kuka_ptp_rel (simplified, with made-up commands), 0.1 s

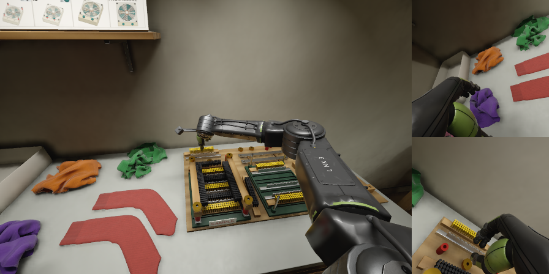R joints 91 46 -99 80 49 -63 71, 652 -338 140, 12 -8 -99, 90 -41 14, 15, tips 15 32 124, 23 62 126, 7 62 125, -10 40 66, -21 39 60. L joints 113 69 -97 118 76 -75 51, 472 290 263, 0 0 -100, -100 0 0, 96, tips 15 12 123, 21 -106 124, 4 -106 125, -13 -107 122, -28 -104 102. Torso joints 451. Base. Camera 100 -44 591, 73 -42 -54, -50 -87 0

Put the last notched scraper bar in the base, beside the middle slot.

R: PTP_REL {A1 -2.24, A2 -1.21, A3 0.17, A4 -4.71, A5 0.13, A6 4.21, A7 -2.22}
R: GRIP(15.0)
